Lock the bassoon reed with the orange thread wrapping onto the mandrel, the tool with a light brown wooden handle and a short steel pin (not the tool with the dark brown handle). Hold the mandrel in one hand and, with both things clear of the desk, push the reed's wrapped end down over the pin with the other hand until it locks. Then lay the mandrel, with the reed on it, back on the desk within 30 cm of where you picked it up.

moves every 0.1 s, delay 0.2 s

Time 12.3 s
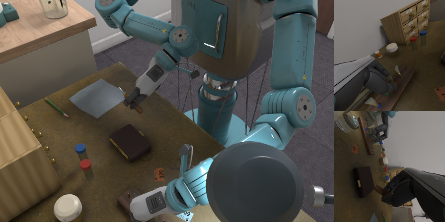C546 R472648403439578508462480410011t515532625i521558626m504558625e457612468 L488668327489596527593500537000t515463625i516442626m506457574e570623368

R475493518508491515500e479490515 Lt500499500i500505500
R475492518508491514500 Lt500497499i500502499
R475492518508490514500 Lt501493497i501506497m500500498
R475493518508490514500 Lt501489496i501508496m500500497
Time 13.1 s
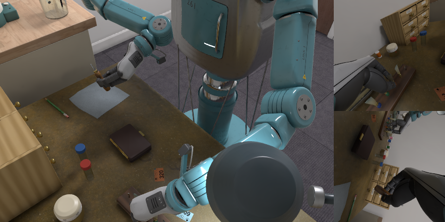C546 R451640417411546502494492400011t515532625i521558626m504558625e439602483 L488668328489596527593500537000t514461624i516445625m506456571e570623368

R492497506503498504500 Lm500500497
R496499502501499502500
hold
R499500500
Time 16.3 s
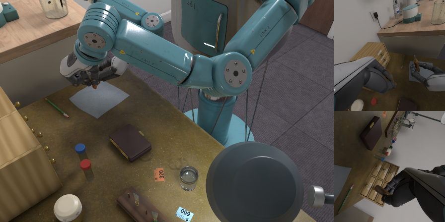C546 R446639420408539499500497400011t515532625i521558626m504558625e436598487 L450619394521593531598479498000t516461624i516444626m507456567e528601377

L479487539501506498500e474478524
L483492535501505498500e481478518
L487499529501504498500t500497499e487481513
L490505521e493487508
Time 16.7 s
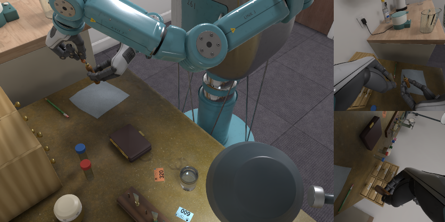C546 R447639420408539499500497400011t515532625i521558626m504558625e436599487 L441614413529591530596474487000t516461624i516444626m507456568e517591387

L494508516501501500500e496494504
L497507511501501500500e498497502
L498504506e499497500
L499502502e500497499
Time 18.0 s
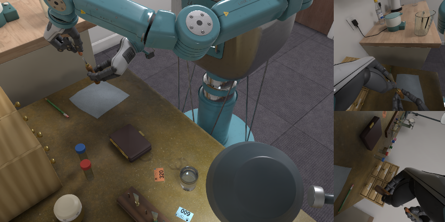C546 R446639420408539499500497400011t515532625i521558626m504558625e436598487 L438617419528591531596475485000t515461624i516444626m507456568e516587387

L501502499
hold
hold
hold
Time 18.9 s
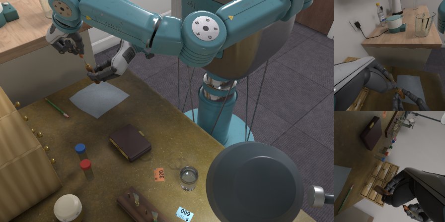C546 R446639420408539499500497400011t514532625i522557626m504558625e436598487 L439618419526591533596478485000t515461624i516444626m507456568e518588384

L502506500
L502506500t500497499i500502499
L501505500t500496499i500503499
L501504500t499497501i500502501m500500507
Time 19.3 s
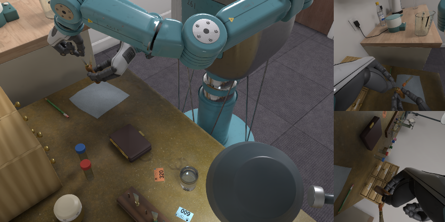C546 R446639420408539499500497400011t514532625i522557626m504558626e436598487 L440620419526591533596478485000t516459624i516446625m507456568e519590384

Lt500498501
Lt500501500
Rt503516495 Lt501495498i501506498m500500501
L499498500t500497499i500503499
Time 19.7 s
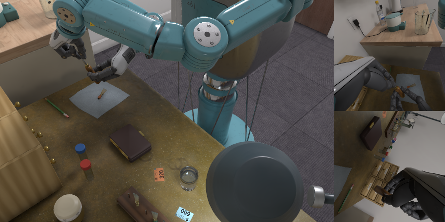C546 R446639420408539499500497400011t514532625i522557626m504558626e436598487 L440622419526591533596478485000t515459625i516446626m507457574e519590383

R499500500 L499496500t500505500i499494500
R497499501501501500500 L498492498t500512500i498485501
R495498501503501500500 L497488496t500513500i499487500
R492496503505502500500 L498486488
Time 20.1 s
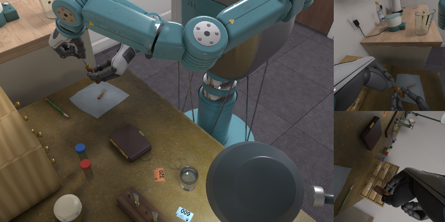C546 R446639420408539499500497400011t514532625i522557626m504558626e435598487 L440621419526591533596478485000t515461625i516445626m507457574e518589384

R487493505507503500500 L500486479499500501500i500497499
R481489506510505500500 L504490467498501501500
R476486508513506500500 L507493457498501502500
R474483508514506500500 L509495450498501502500
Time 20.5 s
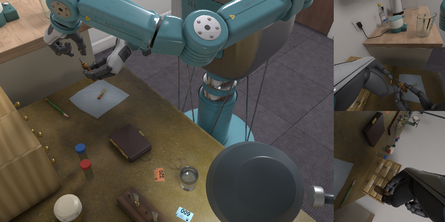C546 R440636422408539508495508400011t514532625i522557626m504558626e434595489 L440615410525592531597479485012t515472625i515434625m507457574e519586382

R472479507514506500500 L510497448498501502500
R470475505513506500500e495475505 L510497452
R469472503512506500500t504517495 L509498457498501501500
R470469500511505499500 L506498468
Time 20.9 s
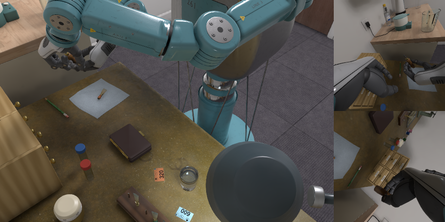C546 R430628425409536522487526404011t514532625i522557626m504558626e431586492 L443613391523593529597481485012t515472625i515434625m507457574e524584376

R470466499511505499500 L504499479499500501500
R469465498511505500500 L502499489
R469465498511504501500
R471467498509504500500
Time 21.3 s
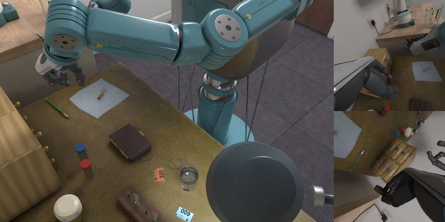C546 R417614426412531535480542411011t515532625i522557626m504558625e430576492 L446612378522594528597482484012t515472625i515434625m507457574e526582375

R475471498508504500500
R482478498506503500500
R488486499504501501500
R493493500502500501500
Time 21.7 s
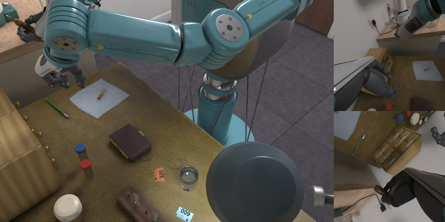C546 R404600425414526545475554420011t515532625i522557626m504558625e432569490 L446612378522594528597482484012t515472625i515434625m507457574e525581375

hold
hold
R501500500500500500500
R500500500 Lt500502500i500497501
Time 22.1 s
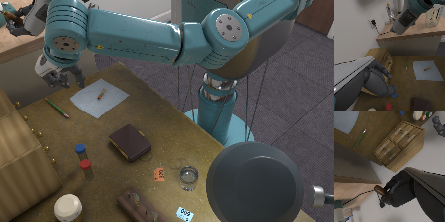C546 R403598425414524545474556421011t515532625i522557626m504558625e432568490 L446612378522594527597482484012t515472625i515434625m507457574e525581375

Lt500512502i499486502
Lt500526501i499472501
Lt500532499i500468498
Lt501527497i501474496
Lt500518497i501486497
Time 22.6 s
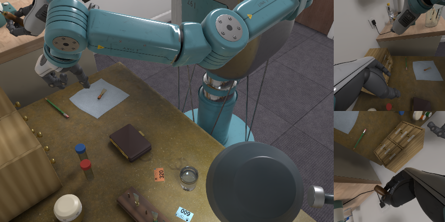C546 R403598425414524545474556421011t515532625i522557626m504558625e432568490 L446612378522594527597482484047t515494626i514408627m507457574e525581375

hold
hold
L500503503499500500500t500496501i500501500
L500507507499501501500t500489501i500506501
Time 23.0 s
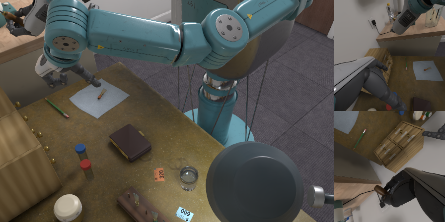C546 R403598425414524545474556421011t515532625i522557626m504558625e432568490 L446612378522594527597482484071t515512623i515395624m507457574e525581375

L499512512498501501500t500485501i500511501
L499516517498501502500t500487498i500510500
L499521522497501503500t500490492e508517494
Re501495499 L499524525497502503500t501488485i500508491
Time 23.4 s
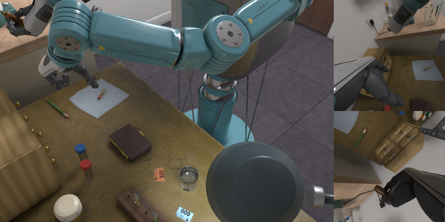C546 R403598425414524545474556421011t515532625i522557626m504558625e432568490 L446617383520595525597483483050t515498624i515408626m507457574e527586374

L499525526497502503500t501490485i500511484
L499524527497502504500t501490489i501511483
L499525527497502504500t501488495i501509490
L499525526497502503500t501488498i501510496
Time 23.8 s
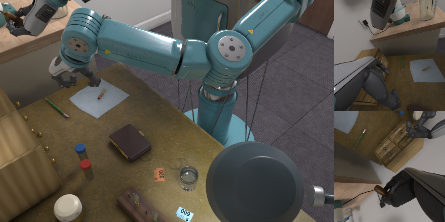C546 R403598425414524545474556421011t515532625i522557626m504558625e432567490 L445629395516597518597488481028t517483608i516422609m507457574e530594373

Rm500495497 L499525526497501503500t501490499i501510499
L499525527497501503500t500500499i500501499
L498524527497502503500i500501499m500500498
L498524527496502503500i500504500m500500501
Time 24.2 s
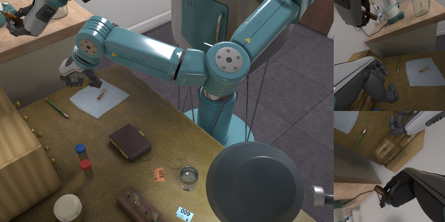C546 R403598425414524545474556421011t515531625i522557626m504558625e432567490 L444639405512598514598491480014t517473606i517431608m507457574e530601375

L499525526496502504500t500499500i500504500
L499525526497502504500t500497501i500504501
L499525526497501503500t500496500i500502500
L499525527497501503500t500496500e496511510
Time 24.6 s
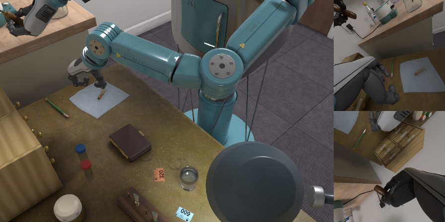C546 R403598425414524545474556421011t515531625i522557626m504558625e432567490 L443651417507599508597495477014t517474606i517434608m507457575e529608379

L499525527496502503500t500500499i500502499m500500499
L499524525496502503500t500498499i500504499m500500497
L499522523497502503500t500501500i500501500m499500500
L500519520498501503500t500499500i500502500m499500500
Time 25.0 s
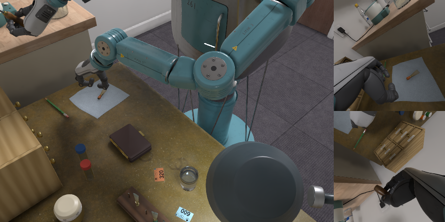C546 R403598425414524545474556421011t515531625i522557626m504558625e432567490 L442661428503600502597498475010t517471606i518437607m507457573e527613384

L499513514t501500501i500498501m500500502
L500508509499501501500
L500504504
hold
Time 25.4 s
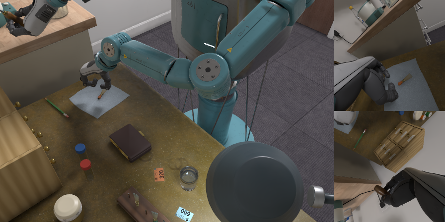C546 R403598425414524545474556421011t515531625i522557626m504558625e432567490 L442666434501600500597499474010t518471606i518436608m506457574e527616389

hold
hold
L500502501t500498499i500502499m500500499
L500505502t500496498i500504498m500500497
Ri498487495m501496499 L500509504t500499500i500501500m500499500
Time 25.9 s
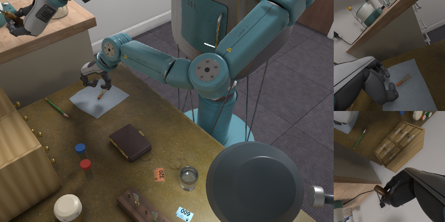C546 R403598425414524545474556421011t515531625i522557626m504558625e432567490 L442667434500600500597500474009t518470606i518436608m506457574e527617389

L500512506500501501500
L500514506m500500502
L501514506500501500500
L501514504500501500500
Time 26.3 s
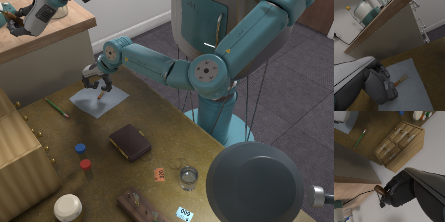C546 R403598425414524545474556421011t515531625i521557626m505558625e432567490 L442672436500600500596500473008t518470606i518437608m506456574e527619391

L500513502
L500511501
L500509500
L500506500
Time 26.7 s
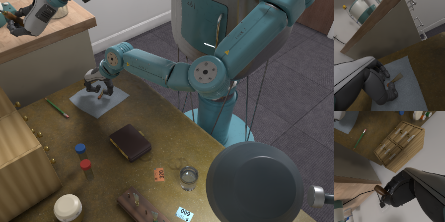C546 R403598425414524545474556421011t515531625i521557626m505558625e432567490 L442677437500600500596500472008t518470606i518437608m507457575e527621393

L500504500
hold
hold
hold
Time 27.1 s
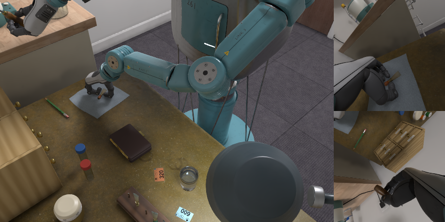C546 R403598425414524545474556421011t515531625i521557626m505558625e432567490 L442679437500600500596500472008t518470606i518437608m507457575e527622394

Lt500495500i501505500
hold
Li500505500
Li500505500
Li500505500
Lt500499500i501505500
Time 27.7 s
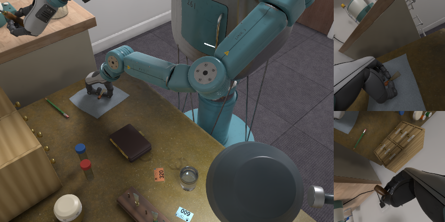C546 R403598425414524545474556421011t515531625i521557626m505558625e432567490 L442679438500600500596500472001t518465607i518442608m507457575e527622394

Lt500498500i501505500
Lt500497500
Lt500499499i500501499m500500499
Lt500497497i500503497m500500497
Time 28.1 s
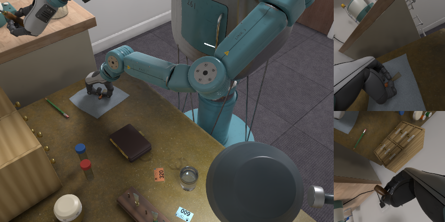C546 R403598425414524545474556421011t515531625i521557626m505558625e432567490 L442679438500600500596500472000t518465607i519447609m507457575e527622394

hold
Lt501495498i501505498m500500497
L500501500i501504498m500500497
Lm500500497
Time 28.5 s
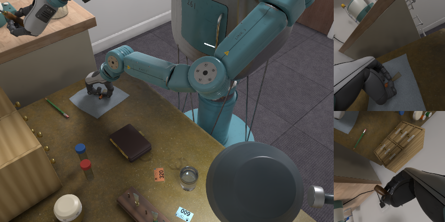C546 R403598425414524545474556421011t515531625i521557626m505558625e432567490 L442679437500600500596500472000t518465606i519447608m507457572e527622394

Lt500495498m500500497
L500500500
Lm500500497
hold
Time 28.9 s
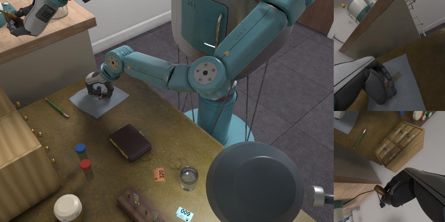C546 R403598425414524545474556421011t515531625i521557626m505558625e432567490 L442679437500600500596500472000t518465607i519447608m507457568e527622394

hold
Lm500499498
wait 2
L500499500
L500498500
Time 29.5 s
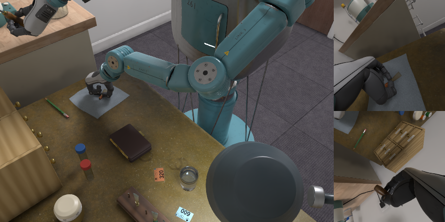C546 R403598425414524545474556421011t515531625i521557626m505558625e432567490 L442679437500600500596500472000t518465607i519447608m507456565e527622394

L500496500
L500494500
L500490500
L500487500
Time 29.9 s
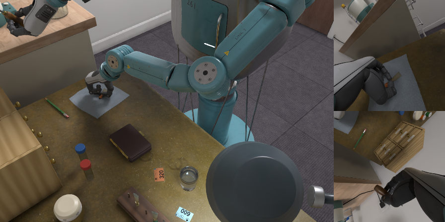C546 R403598425414524545474556421011t515531625i521557626m505558625e432567490 L442678437500600500596500472000t518465607i519447608m507456565e527622393

L500483500
L500481500
L500480500
L500482500
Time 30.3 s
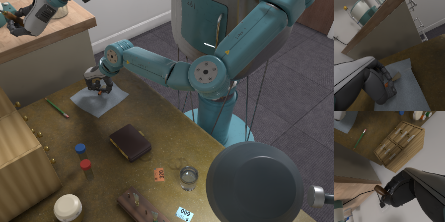C546 R403598425414524545474556421011t515531625i521557626m505558625e432567490 L442671437500600500596500472000t518465607i519447608m507456565e527619391

L500487500
L500491500
hold
L500499500
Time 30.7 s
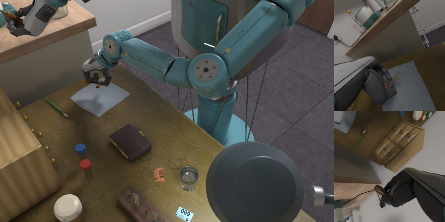C546 R403598425414524545474556421011t515531625i521557626m505558625e432567490 L442665437500600500596500472000t518465607i519447608m507456565e526617390

hold
hold
L502497496502500500500
R501500499 L504494491505499500500
R502501499 L509490483508499500500
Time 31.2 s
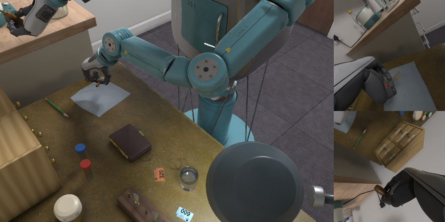C546 R403598425414524545474556421011t515531625i521557626m505558625e432567490 L442664437500600500596500472000t518465607i519447608m507456565e526617389

R502501499 L513487475512498499500
R502501499499499500500 L516483469516497499500e527497471
R503502498 L518480465518497499500
R503502498499499500500 L519479463518497499500
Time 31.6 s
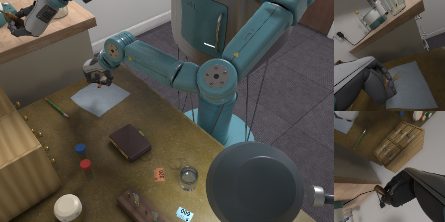C546 R403598425414525544475555421011t515531625i521557626m505558625e432567490 L448658428500598518597505476000t518465607i519447608m507456565e535617380

R505503497499498501500 L519480463518497498500
R509506496497496501500 L518481464518497498500
R514510493495493501500 L518480464519497499500
R519514490492490501500 L518480465519497499500
